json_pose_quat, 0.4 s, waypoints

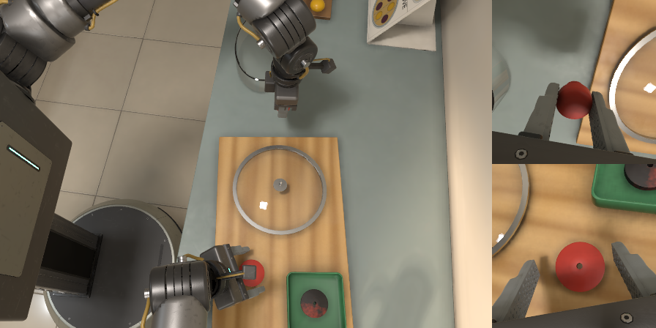R 523 -48 53, 52 25 -82, 43 -90 0, 78. L 573 324 110, 0 0 -100, 2 -100 0, 32. Base. Camera 530 -145 909, -4 37 -93, 100 7 -1
{"right": {"position": [0.523, -0.048, 0.053], "rotation": [0.066, -0.930, -0.209, -0.295], "gripper": 0.078}, "left": {"position": [0.573, 0.324, 0.110], "rotation": [0.001, 1.000, 0.011, -0.001], "gripper": 0.032}, "base": [0.000, 0.000, 0.000]}

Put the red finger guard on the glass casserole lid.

{"right": {"position": [0.526, -0.049, 0.029], "rotation": [0.066, -0.930, -0.210, -0.295]}, "left": {"gripper": 0.018}}
